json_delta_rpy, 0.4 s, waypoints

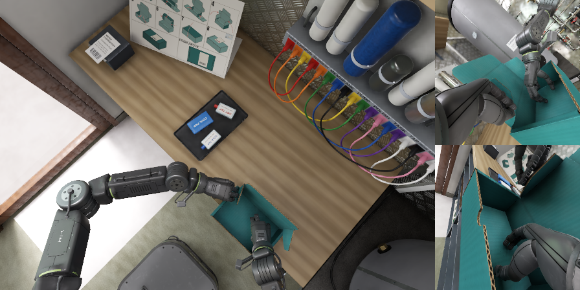R 537 -21 16, 6 1 -100, 69 72 5, 38, tips 13 14 104, 20 65 106, 6 65 105, -8 33 56, -18 33 50. L 555 112 114, 30 -43 -85, -36 77 -52, 0, tips 12 -35 104, 20 -42 106, 4 -41 105, -8 -34 51, -18 -34 46. Base. Camera 492 118 1059, 16 15 -98, 70 -72 0

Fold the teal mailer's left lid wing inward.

{"right": {"position": {"x": 0.0, "y": -0.7, "z": -10.0}, "rotation": {"roll": 0.5, "pitch": -0.4, "yaw": -0.1}, "thumb": {"thumb_x": 4.0, "thumb_y": 0.0, "thumb_z": 2.1}, "index": {"index_x": 0.0, "index_y": 0.2, "index_z": 0.0}, "middle": {"middle_x": -0.1, "middle_y": 0.9, "middle_z": -0.2}, "ring": {"ring_x": 0.0, "ring_y": 0.0, "ring_z": -0.1}, "little": {"little_x": 0.2, "little_y": -0.1, "little_z": 0.1}}, "left": {"position": {"x": -1.0, "y": 32.1, "z": 1.0}, "rotation": {"roll": 6.9, "pitch": 5.6, "yaw": -10.8}, "grip": 0.47, "thumb": {"thumb_x": -1.1, "thumb_y": 20.9, "thumb_z": 1.0}, "index": {"index_x": 0.1, "index_y": -20.8, "index_z": 0.3}, "middle": {"middle_x": 1.0, "middle_y": -26.9, "middle_z": -0.3}, "ring": {"ring_x": 0.0, "ring_y": 0.1, "ring_z": 3.3}, "little": {"little_x": -0.1, "little_y": 0.0, "little_z": 1.5}}}
